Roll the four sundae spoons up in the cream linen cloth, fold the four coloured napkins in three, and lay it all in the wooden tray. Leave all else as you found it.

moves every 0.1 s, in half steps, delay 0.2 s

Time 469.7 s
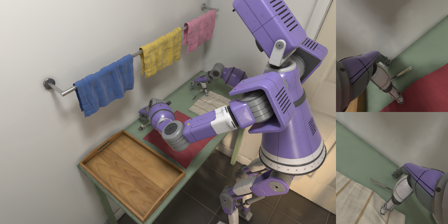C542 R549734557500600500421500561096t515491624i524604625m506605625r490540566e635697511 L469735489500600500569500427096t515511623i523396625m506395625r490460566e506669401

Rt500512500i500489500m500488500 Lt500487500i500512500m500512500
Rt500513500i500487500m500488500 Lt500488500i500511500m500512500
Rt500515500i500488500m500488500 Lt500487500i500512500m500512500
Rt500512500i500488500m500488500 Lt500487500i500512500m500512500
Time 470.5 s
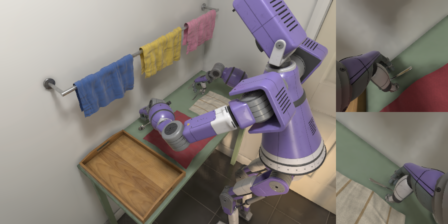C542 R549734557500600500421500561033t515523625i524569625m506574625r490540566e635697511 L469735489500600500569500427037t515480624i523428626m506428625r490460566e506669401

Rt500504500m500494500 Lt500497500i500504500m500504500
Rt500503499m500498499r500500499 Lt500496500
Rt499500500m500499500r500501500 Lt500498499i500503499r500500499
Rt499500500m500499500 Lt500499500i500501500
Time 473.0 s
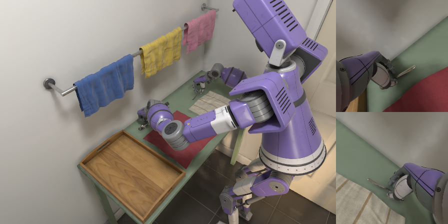C542 R548736559500600500420500561016t515531624i524562625m506563625r490540566e634697512 L466736488500600500569500428016t515468624i523437625m506437625r490460566e506669401

hold
R500502502
L500502500
hold
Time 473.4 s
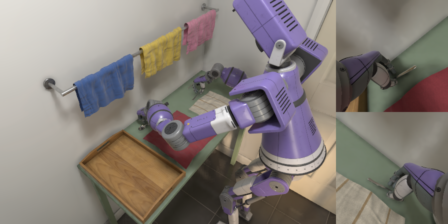C542 R548736559500600500420500560016t515531624i524562625m506563625r490540566e634697512 L465736488500600500569500428016t515468624i523437625m506437625r490460566e506669402

hold
hold
R500504500 L500506500
R500510500 L500512500
R500514498 L500514500
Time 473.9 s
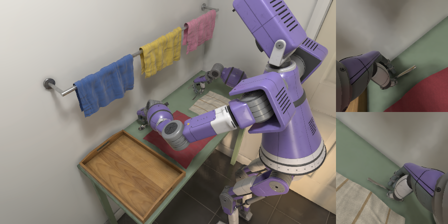C542 R548736559500600500420500560016t515531624i524562625m506563625r490540566e634697512 L465736488500600500569500428016t515468624i523437625m506437625r490460566e506669402

R500514500 L500512500
hold
R500502500
hold
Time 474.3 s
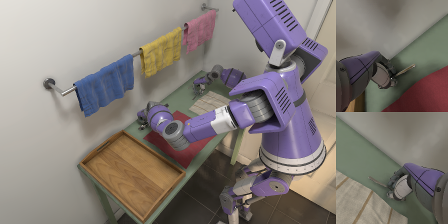C542 R548739559500600500420500560016t515531624i524562625m506563625r490540566e634697511 L465739488500600500569500428016t515469624i523437625m506437625r490460566e507670402

hold
Rt500505500i500495500m500495500 Lt500495500i500505500m500504500
L500500500
R498500500t500505500i500494500m500495500 Li500505500m500505500
Rt500505500i500494500m500495500 Lt500495500i500505500m500505500
Rt500505500i500494500m500495500 Lt500496500i500505500m500505500
Rt500505500i500494500m500495500 Lt500495500i500506500m500505500
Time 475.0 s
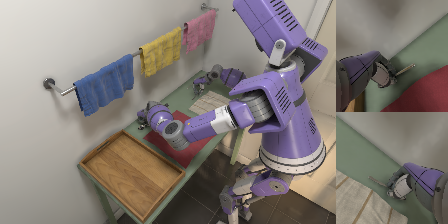C542 R548739559500600500420500560007t515535625i524557626m506558625r490540566e634697511 L466739488500600500569500428008t515465624i524442626m506442625r490460566e507670402

Rt501504499i499498499m500499499 Lt500500499i500501500m500505500
Rt501508497i498496498m500497498r500501498 Lt500495498i499503498m500501499r500500499
Rt502513495i498495497m499495497r500500497 Lt501490497i499504498m500502498r500500497
Rr500500497 Lt501486496i499506498m500502498
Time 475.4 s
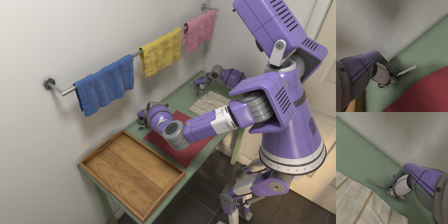C542 R548738559500600500420500560002t515537625i524553626m506554626r490540566e634697511 L465739488500600500569500428002t515463625i524446626m506447626r490460566e507670402

Ri499495498m500496498r500500497 Lt501490497m500503498r500500497
Rr500500497 Lt501492497i499505498m500504498r500500497
Rr500500497
Rr500500497 Lr500500497
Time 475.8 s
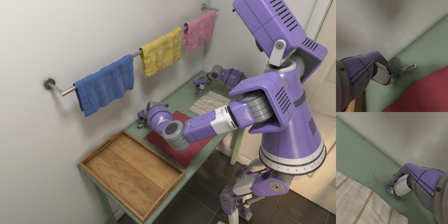C542 R548739559500600500420500560000t515543623i523552625m506552624r490540562e634697511 L465739488500600500569500428000t515457623i524448625m506448624r490460563e507670402

Rr500501497
Lr500499497
Rr500501498
R500496500r500501498 L500496500r500499498
